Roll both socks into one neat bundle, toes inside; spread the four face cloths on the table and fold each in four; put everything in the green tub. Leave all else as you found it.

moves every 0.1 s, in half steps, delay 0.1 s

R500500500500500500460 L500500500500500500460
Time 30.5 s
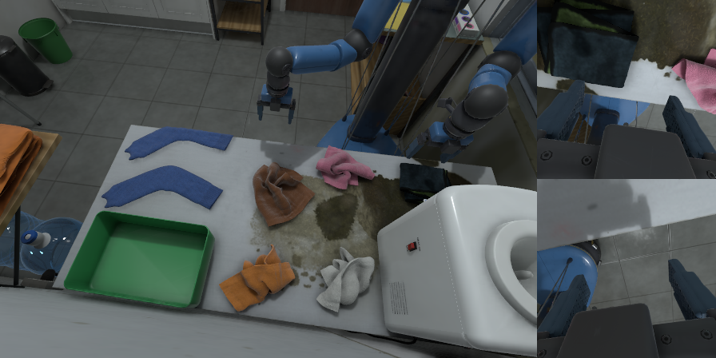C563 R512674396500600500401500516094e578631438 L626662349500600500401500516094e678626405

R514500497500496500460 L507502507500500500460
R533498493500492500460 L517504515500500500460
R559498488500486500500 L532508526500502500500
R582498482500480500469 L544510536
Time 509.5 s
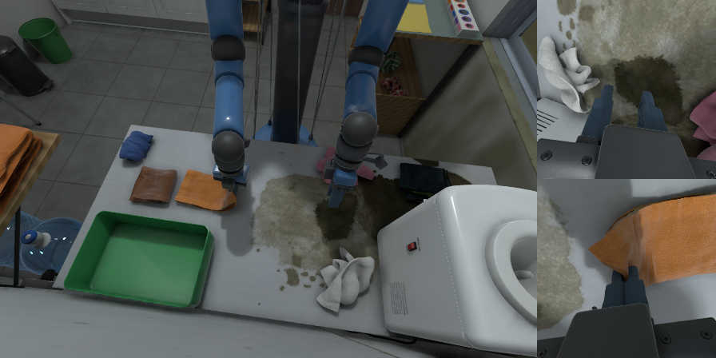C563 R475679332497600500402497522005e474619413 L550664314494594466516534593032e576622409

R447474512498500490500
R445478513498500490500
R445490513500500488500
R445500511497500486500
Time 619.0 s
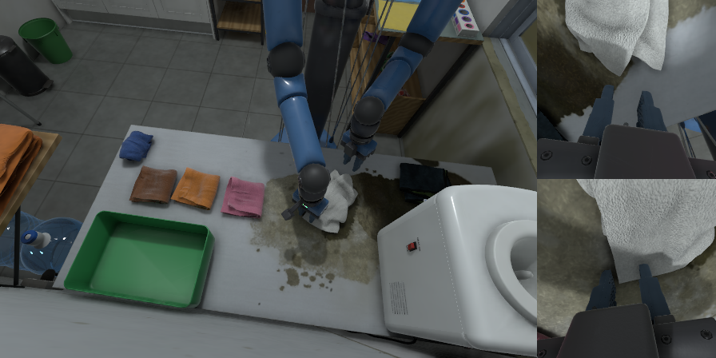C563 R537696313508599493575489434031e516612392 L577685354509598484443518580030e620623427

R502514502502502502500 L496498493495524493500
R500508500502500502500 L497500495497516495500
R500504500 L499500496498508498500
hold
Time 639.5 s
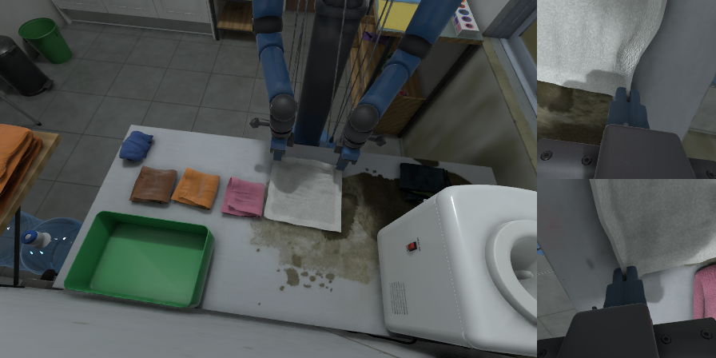C563 R514691366498600492483492402003e504622449 L569691356498599490519510598003e618623425

hold
hold
R500490490 L498490490
R498478478 L497478476
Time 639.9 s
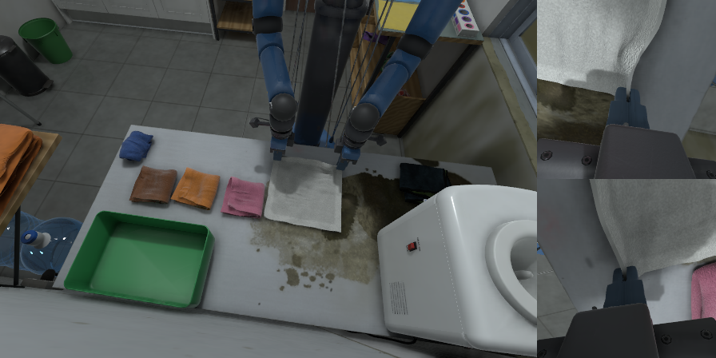C563 R514689365498600492483492402003e504623448 L569689355498599489519511598003e618623425

R495464462498500500500 L494464460
R491456453 L492456451
R490454449 L491452447
R491454447498502500500 L491452447
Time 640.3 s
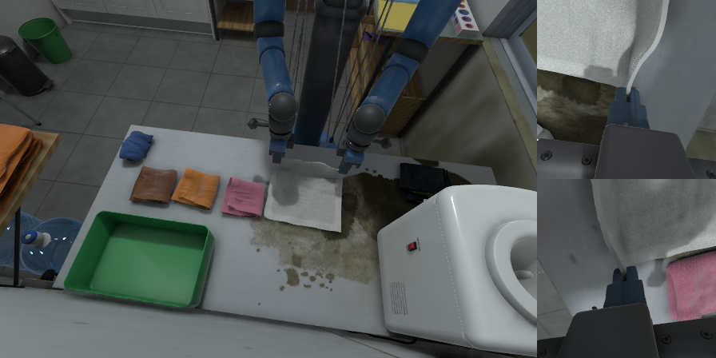C563 R512682357498600491483491402003e505623443 L567682347498599490519511598003e614624420

R491458443 L491458443
R490468439 L492468438498502498500
R489484435498500500500 L489484435
R489500433496502501500 L488500431496500501500
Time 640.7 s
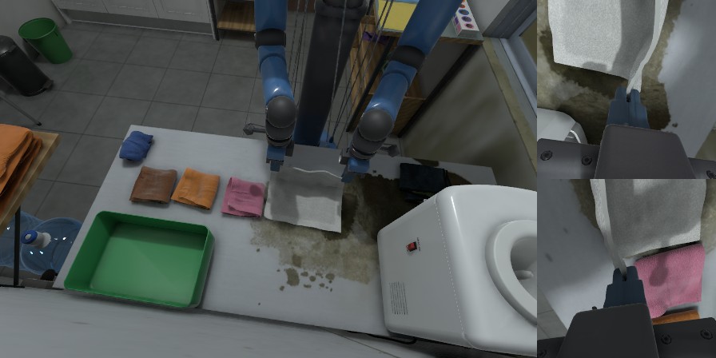C563 R510674344498599490482490402003e506624431 L565673334498599489520511597003e608623410

R491512433496502501500 L488510429
R491518434 L489518433496502501500
R491528445498500500500 L491528443
R491536455496500501500 L493538453
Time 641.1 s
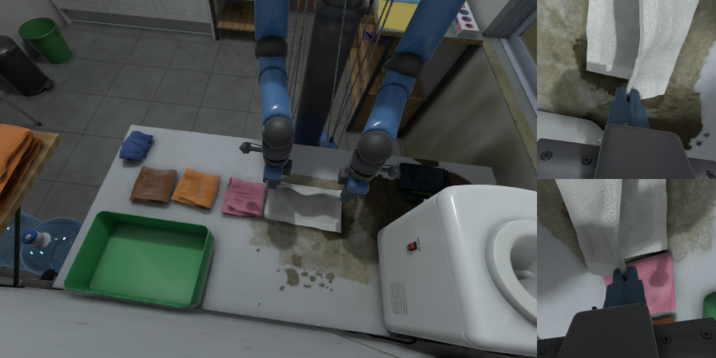C563 R507678328497599488481488403003e507621415 L562678317498599487520513597003e601620396

R492542461 L494542458498500500500
R495544464 L495544464
R497542472 L497542472498500500500
R496536480 L496536480
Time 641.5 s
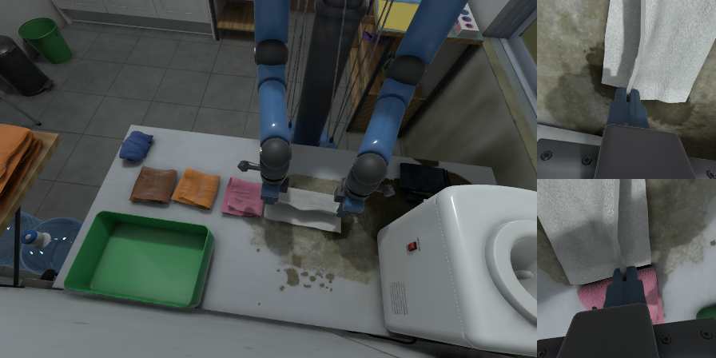C563 R506687321497599487481487403003e507620409 L561686310498599487520514597003e598618389

R498528488 L498526488
R499518494 L499518494
R500508498 L499508496
hold
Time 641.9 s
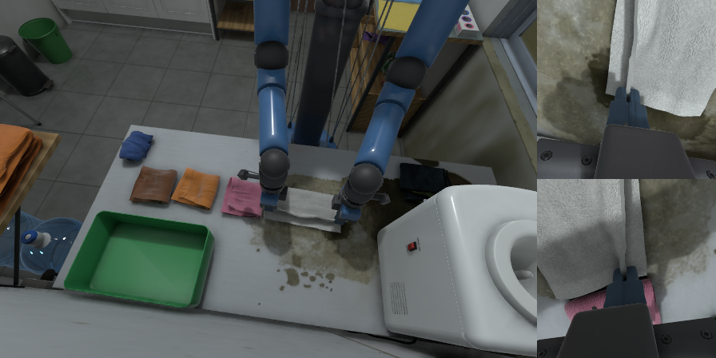C563 R506692318497599487481487403003e506618405 L561692307498599486520514597003e597616386

R500500500
hold
R500500500500502500529 L500502500500500500529
R500504498 L500506498
R499508494 L499508496
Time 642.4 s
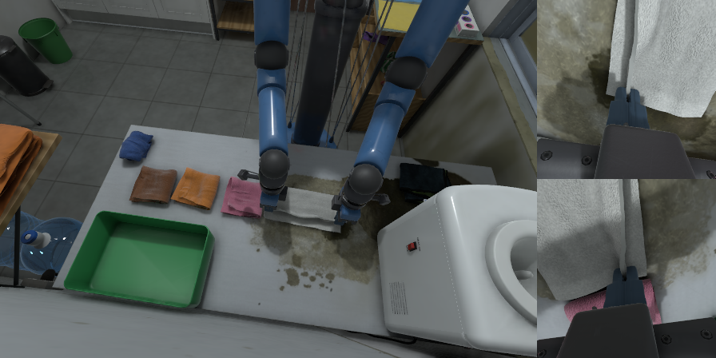C563 R506693318497599487480487403003e506618405 L561692307498599486520514597003e597616385

R498506492 L498506492
R498502490 L500502490
R498498488 L500498488
R500494488 L498492488
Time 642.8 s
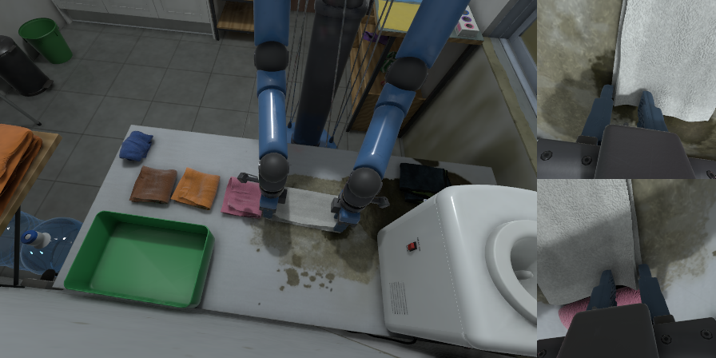C563 R505694316497599487480487403032e506618402 L561693305498599486520514597032e596615383

R500488492 L498488490
R499482494 L499482494
R499472496 L500472498
R500468500 L500468500
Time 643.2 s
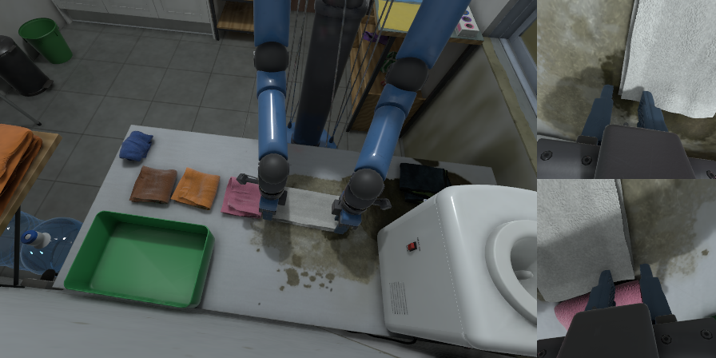C563 R505691314497599487480487403032e506617401 L560690303498599486520514597032e595614382

R500478502 L500478500
hold
hold
hold
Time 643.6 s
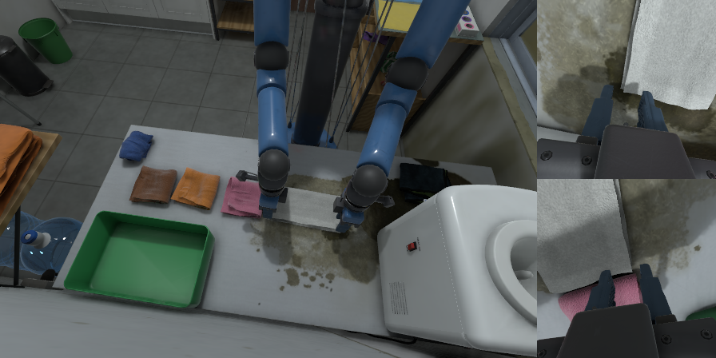C563 R505687315497599487480487403032e506617401 L560686303498599486520514597032e596615382

hold
R493492504500506500513 L501498504500492500506
R484486509500516500500 L501498506502484502500
R473480516500526500500 L502500508502476502500
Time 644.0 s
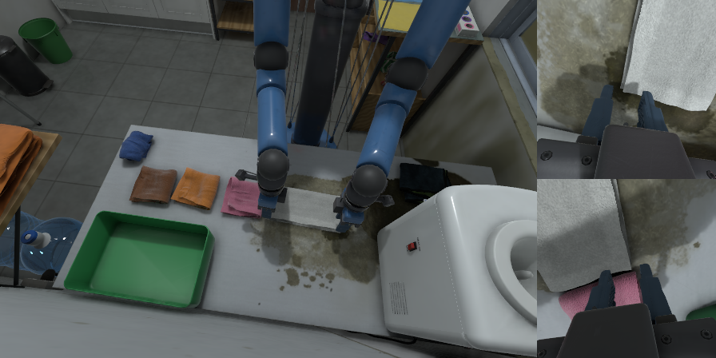C563 R504686315496599487477487404032e506617402 L560686304498599486516514598032e596615383

R465474521502532498500 L502500510502470502500
R463472522502536498500 L500500512504466501500
R463472522502536500500 L502500512504464501500
R461472520502536500500 L502500512504466501500
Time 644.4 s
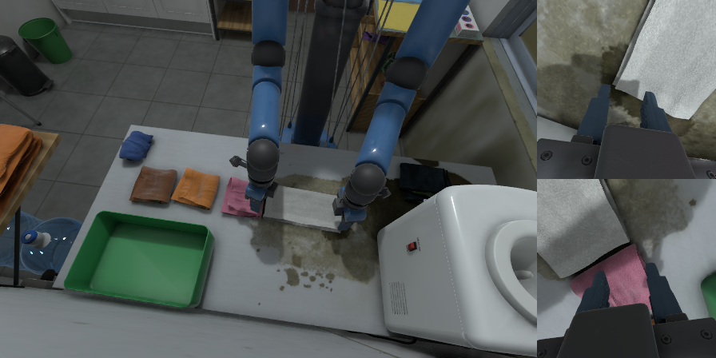C563 R497680319495599489454488412045e505619405 L561687306500599489493511599038e596615383

R461472520502536500500 L502502512504466501500
R461474520502536500500 L502502512504466501500
R461476520502536500500 L502500512504466501500
R461478518502536500500 L500500510504466501500
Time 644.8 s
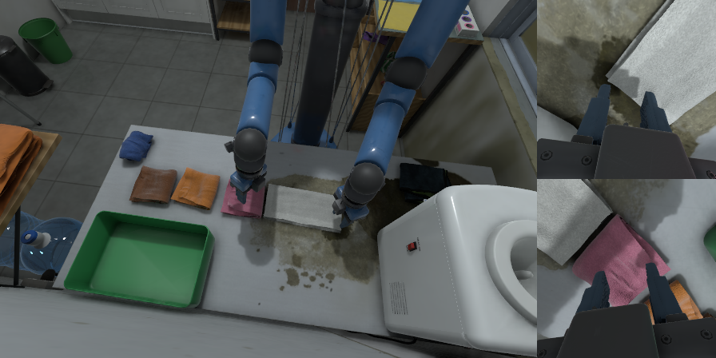C563 R487674324492599492429489431045e502619408 L561687309502600492464508593038e596615384

R464482515500536500500 L500502510504466501500
R466484515500536500500 L502502512504466501500
R465484517502536500500 L502504512504466501500
R462482516500536500500 L502506510505466505500
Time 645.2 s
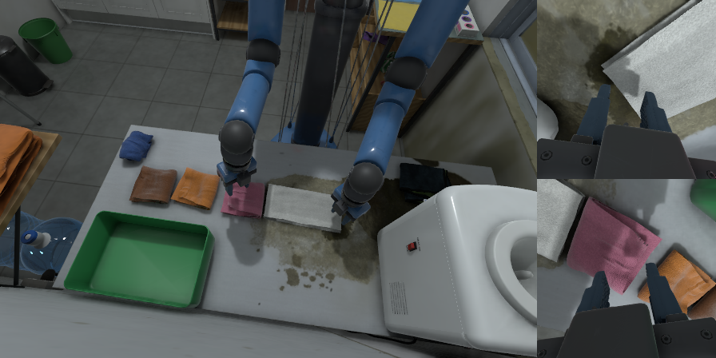C563 R479670328491599495412490453045e501620409 L562688311502600496441505580038e595615384

R462482516500536498500 L502506510505466507500
R462484516500536498500 L502508510505466507500
R462484516500536500500 L500510510505466507500
R464484515502536500500 L500510510504466507500
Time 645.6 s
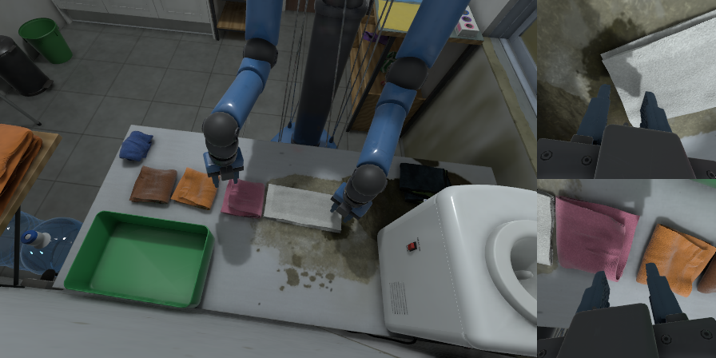C563 R471667331491600497403491479045e498619409 L562690313497600500422498562038e597615384

R464482515502536500500 L502510510504468507500
R462482516500536500500 L502510510506468509500
R465484517500534500500 L502510508505466507500
R470486514500528500500 L502508508505466507500
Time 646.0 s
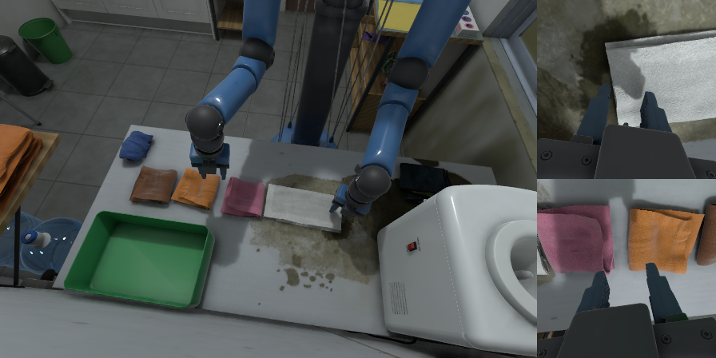C563 R463663334491600500400491503045e497619408 L562692315492600502410492543038e598616385

R479490508500520500500 L500508508504468507500
R491496504502512500500 L499506506503474505500
L501506506503482504500
R500500500 L501504504501490504500
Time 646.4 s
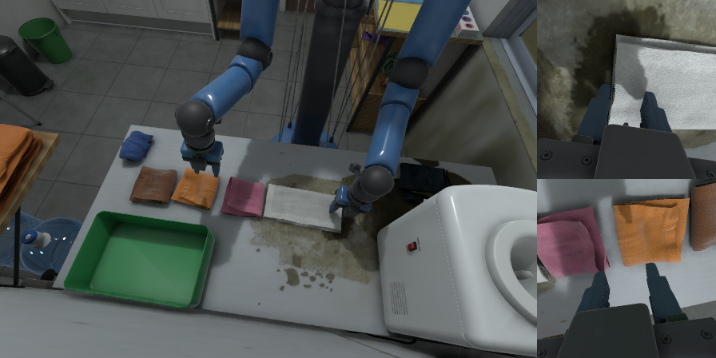C563 R460662336492600501402492516045e495619408 L562693316487599503403487522038e599617386

hold
L500498500500500500500
hold
L500500500
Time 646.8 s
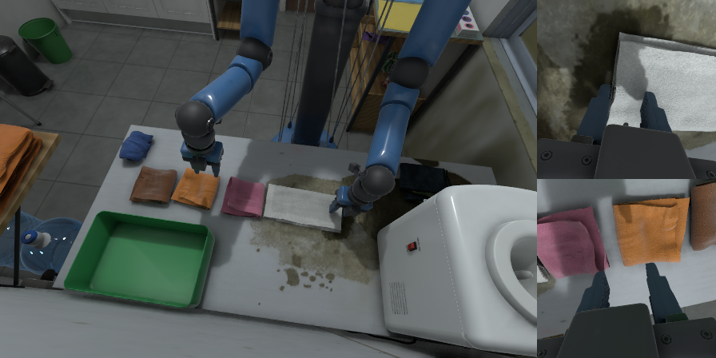C563 R460662336492600502402491516045e495619408 L562694317486599503403486519038e600617387

L502504500
L502510498
L502516498500500502500
L502518498
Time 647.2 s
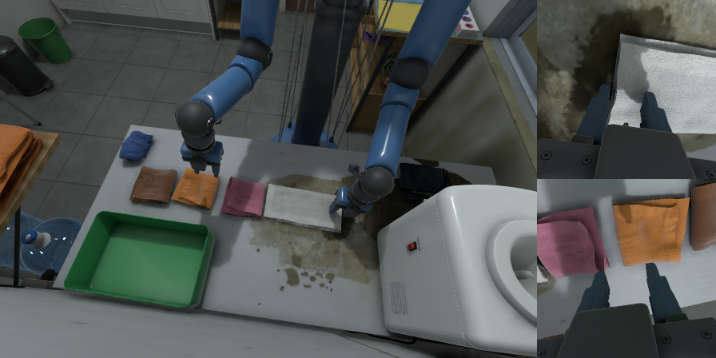C563 R460662336492600502402491516045e495619408 L562696316485599503403485520038e600617386

L502516500
L500512500
hold
hold
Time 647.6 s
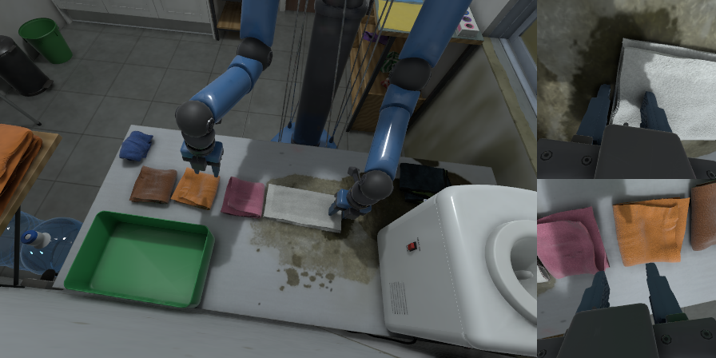C563 R460662336492600501402491516045e495619408 L562698316485599503403485520038e600616385

hold
L500504502502500500462
hold
hold
hold
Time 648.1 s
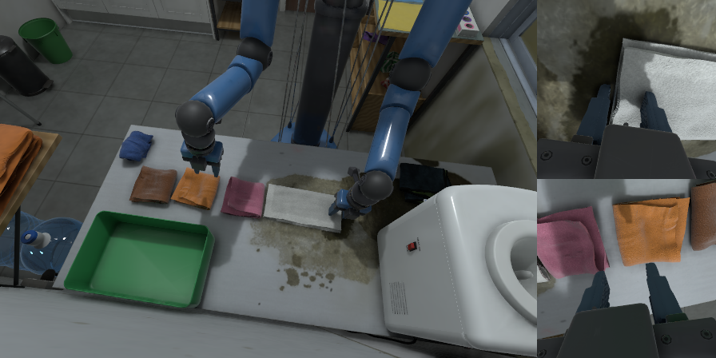C563 R460662336492600501402491516045e495619408 L563698316485599503403485520038e599616385

L500502500500500500500
hold
hold
hold
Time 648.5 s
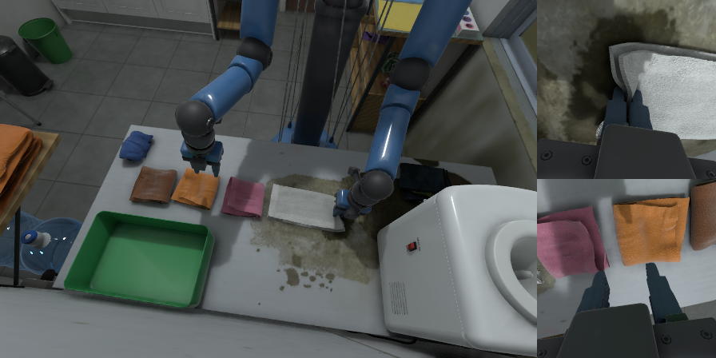C563 R460662336492600501402491516045e495619408 L562698316485599503403484520007e599616385

hold
hold
L497500505500500498500
L495492505
L491482504499500496500
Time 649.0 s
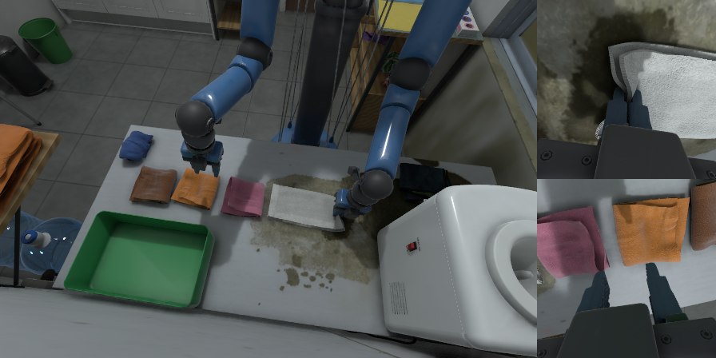C563 R460662336492600501402491516045e495619408 L562696316485599503403485520006e599617386

L489472504499500494500
L487466505498500492500
L487464505499500494500
L490472502499500496500
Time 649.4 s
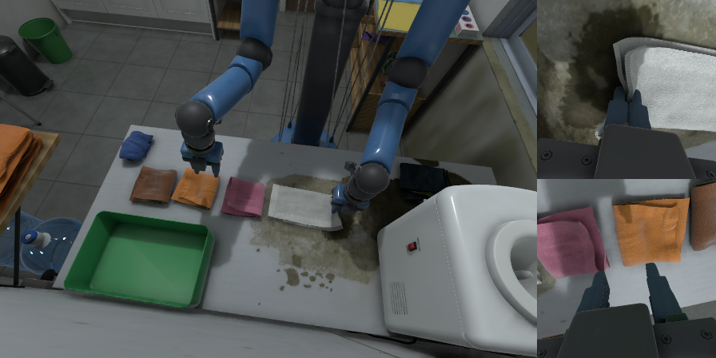C563 R460662336492600502402491516045e495619408 L559690317490600502402490519005e598617387

L492480502501500496500
hold
L500496500500500500500
hold
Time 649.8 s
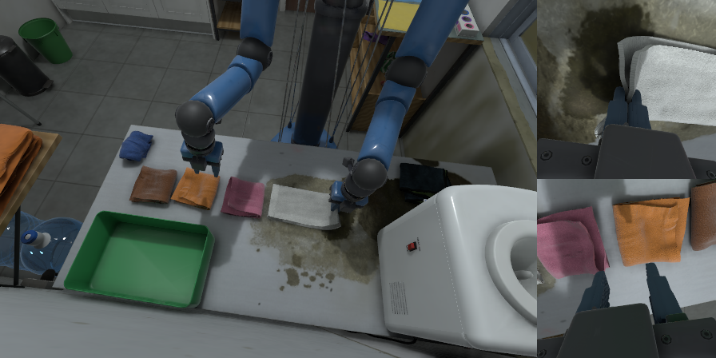C563 R460662336492600502402491516045e495619408 L558687317492600502402492519005e597617387

hold
L500500500
hold
L498498500
L490488502
L482476503500500498500
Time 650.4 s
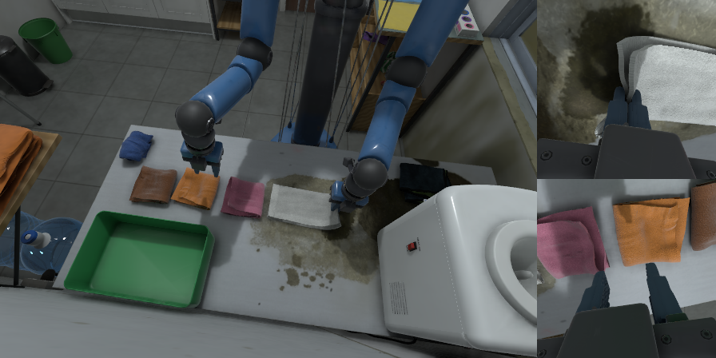C563 R460662336492600502402491516045e495619408 L558687317492600502402491519005e597617387

L471464508
L459456510499502496500
L451458510499502496500
L445466511499500496500
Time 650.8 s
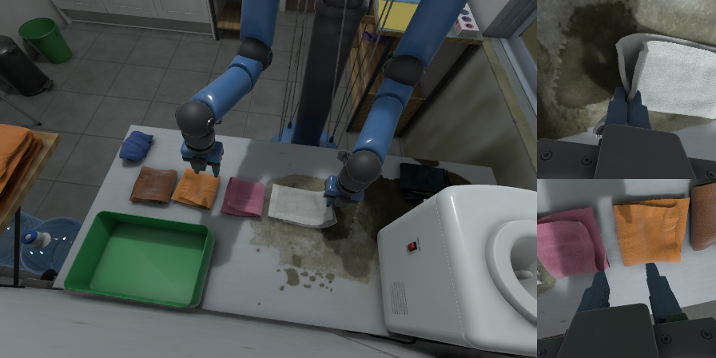C563 R460662336492600502402491516045e495619408 L551679319494600501402494520005e594616387

L441476512499500494500
L439484512501500494500
L437494512500500492500
L437506512498500492500
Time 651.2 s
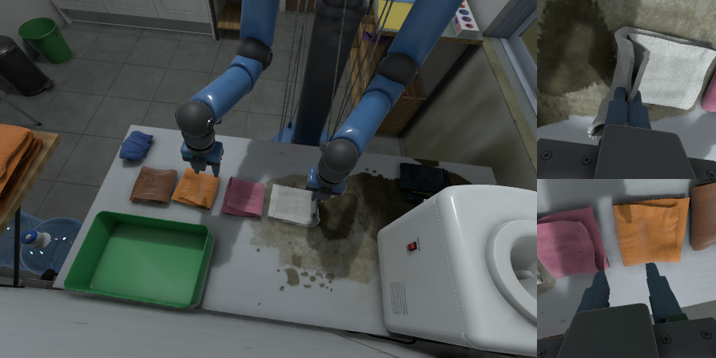C563 R460662336491600502402491516045e495619408 L538674321498600501402498520005e586613384

L441518512496500493500
L445526513499500494500
L451534512
L457540509
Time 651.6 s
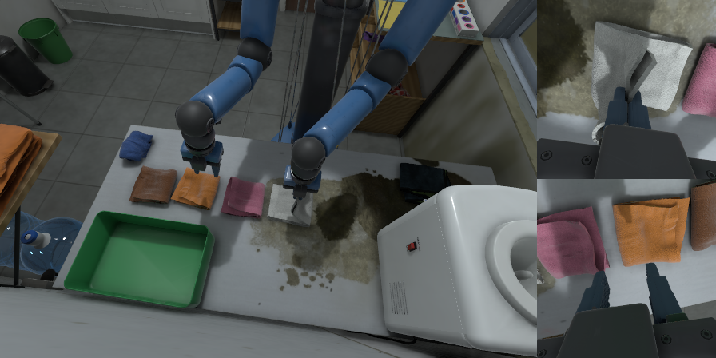C563 R460662336491600502402491516045e495619408 L526678324504600500402504520005e578609382

L465540507
L469534506
L478526504
L486516503
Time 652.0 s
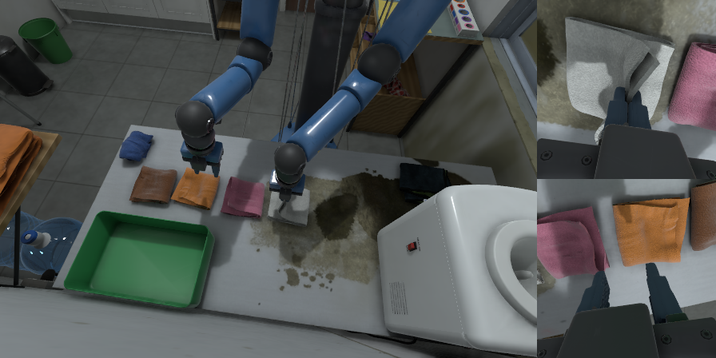C563 R460662336491600502402491516045e495619408 L518686325504600500402504520005e571603378

L495508503
hold
hold
hold
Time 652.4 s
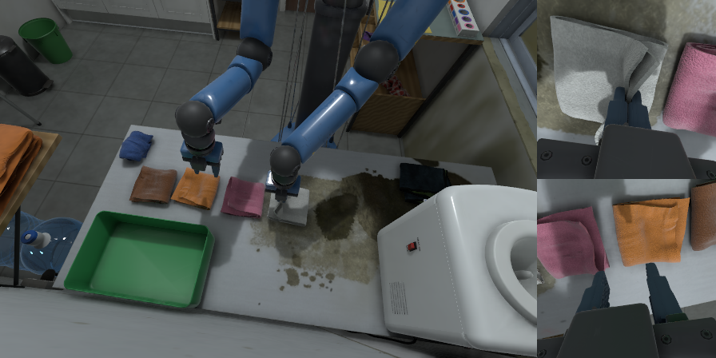C563 R460662336492600502402491516045e495619408 L516689326503600500402503520005e568601377

L494506501
L488514502
L484516501
L486514501
